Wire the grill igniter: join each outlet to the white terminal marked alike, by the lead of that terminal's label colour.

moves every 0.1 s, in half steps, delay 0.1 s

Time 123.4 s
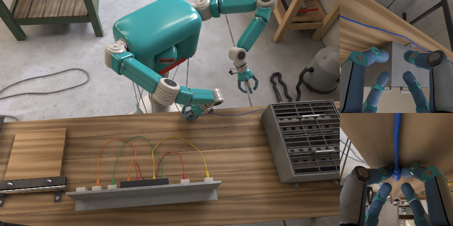C560 R530787409436577495451454426021t500484622i517500623m500518623r482500623e504709396 L617764437545577455512545589032t500523623i523500623m500477623r477500623e627684512

R500506502t500517490i475500484m500474483r525500483
R502506502t500524484i467500475m500469474r531500474
Rt500522485i469500476m500477481r522500481
R500496500m500479482r522500482
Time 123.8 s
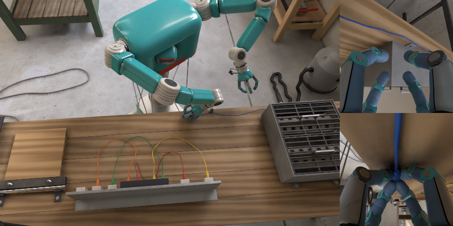C560 R531787409436577495451454426006t500487621i514500621m500506617r493500617e504709397 L617764437545577455512545589032t500523623i523500623m500477623r477500623e627684512

R502488500i470500477m500480485r520500484
R504470500
R504456502t500516490i476500484m500486491r514500490
R504458504t500514492i479500487m500489493r512500493
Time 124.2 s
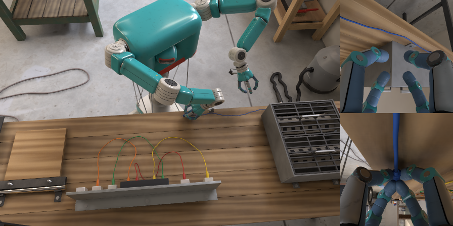C560 R531785409436577495451454426004t500487621i514500621m500505616r495500617e504708396 L617764437545577455512545589032t500523623i523500623m500477623r477500623e627684512

R504470502
R504484500
hold
Rt500509495i486500493m500495498r505500497
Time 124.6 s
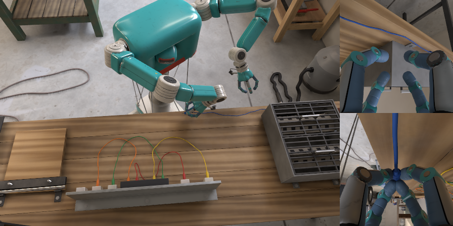C560 R532778409436577495451454426005t500487621i514500621m500505617r494500618e504704396 L617764437545577455512545589032t500523623i523500623m500477623r477500623e627684512

R498496502i487500493m500496498r504500497
hold
R494496504t500509495
R486496506
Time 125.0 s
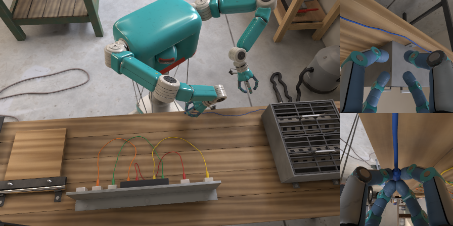C560 R532778409436577495451454426006t500486621i515500622m500506618r493500618e504704396 L617764437545577455512545589032t500523623i523500623m500477623r477500623e627684512

R476494510
R466492511
R458490513
R452490515
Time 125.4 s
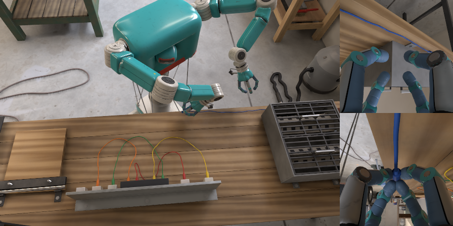C560 R527778411436577495451454426007t500486621i515500622m500506618r493500618e501702394 L617764437545577455512545589032t500523623i523500623m500477623r477500623e627684512

R450492515 L498498498500496500500
R448492511 L496500494500490500500
R446494505e472480479 L494502488500484500500
R444494501e470480479 L494504482498478500500
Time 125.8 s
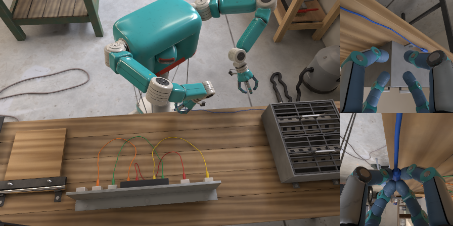C560 R517776414436577495451454426007t500486621i515500622m500506618r493500618e495697389 L617764436546577457509544589032t500523623i523500623m500477623r477500623e626685510

R444494501e466484477 L494506478498472500500
R444496501e466484479 L494510476500468500500
R444496497 L492510476500466500500
R444496495 L492508476500466500500
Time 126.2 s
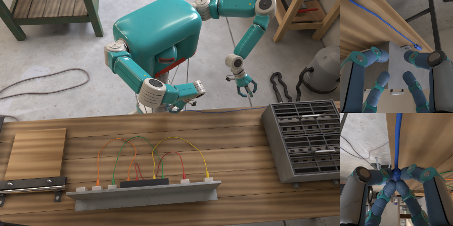C560 R505776414436577495451455426007t500486621i515500622m500506618r493500618e489693384 L616766431554577466491545589032t500523623i523500623m500477623r477500623e623687499

R442496493 L495508474500466500500
R442496489 L495508474498466500500
R440498481 L493508474498466500500
R438498477 L493508474500466500500
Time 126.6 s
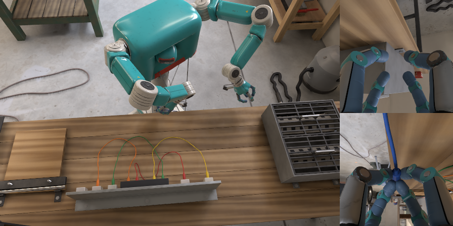C560 R492775412436577495451455426007t500486621i515500622m500506618r493500618e480691380 L616769426561577481469545584032t500523623i523500623m500477623r477500623e618691487

R437498473 L493508474500466500500
R437500471 L494510476498466500500
R439500471e444490485 L494514480500470500500
R441498471e446488489 L494518482500476500500
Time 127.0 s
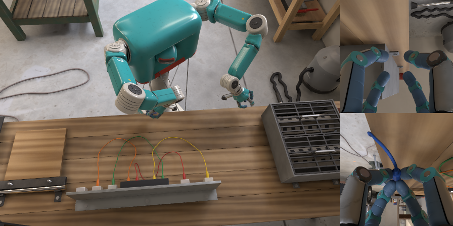C560 R479776406436577495451455426007t500486621i515500622m500506618r493500618e468689375 L615771420564577498448545573032t500523623i523500623m500477623r477500623e611696477

R447498473 L496520488500482500500
R454500477 L498520494500488500500
R466498485 L498518498
R478498492 L500512500
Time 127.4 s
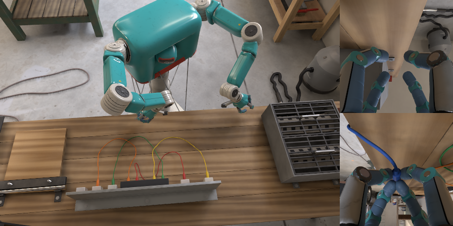C560 R467776400436577496451455426007t500486621i515500622m500506618r493500618e456687373 L614776417564577508438545564032t500523623i523500623m500477623r477500623e607702472

R490498496 L500506500
hold
hold
hold
